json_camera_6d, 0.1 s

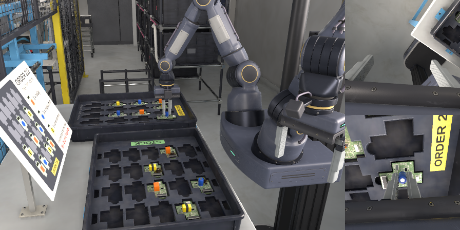R -26 -15 1483, 0 92 38, 99 -6 15, 15. L 274 99 670, -1 92 39, -61 -31 73, 110. Base. Camera 624, 1 -92 -39
{"right": {"position": [-0.026, -0.015, 1.483], "rotation": [-0.164, -0.378, 0.911, 0.987, -0.060, 0.152], "gripper": 0.015}, "left": {"position": [0.274, 0.099, 0.670], "rotation": [-0.791, 0.234, -0.566, -0.612, -0.314, 0.726], "gripper": 0.110}, "base": [0.000, 0.000, 0.000]}

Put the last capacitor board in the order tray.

{"right": {"position": [-0.026, -0.005, 1.487], "rotation": [-0.164, -0.382, 0.910, 0.986, -0.053, 0.155], "gripper": 0.034}, "left": {"position": [0.274, 0.099, 0.670], "rotation": [-0.791, 0.235, -0.565, -0.612, -0.315, 0.725], "gripper": 0.110}, "base": [0.000, 0.000, 0.000]}
